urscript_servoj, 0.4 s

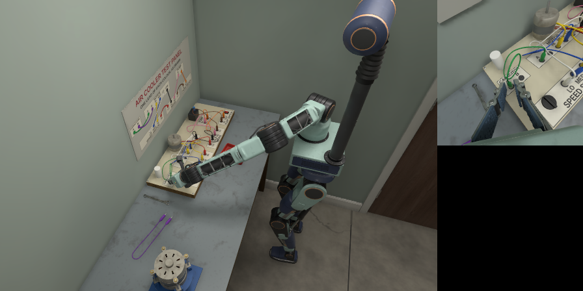R joints -70 74 -43 75 -1 31 86, 615 331 74, 59 -31 -75, -46 -89 0, 22. Torso joints 428. Base. Camera 92 1110 1245, 24 -65 -72, -95 -32 -2
servoj([-1.2161, 1.2848, -0.7490, 1.3163, -0.0255, 0.5489, 1.4933])
rq_move(214)
set_torso([0.428])
set_base([0.000, 0.000, 0.0000])

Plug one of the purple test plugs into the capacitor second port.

servoj([-1.2503, 1.1015, -0.7392, 1.4402, -0.0531, 0.5620, 1.3901])
set_base([0.000, 0.000, 0.0001])
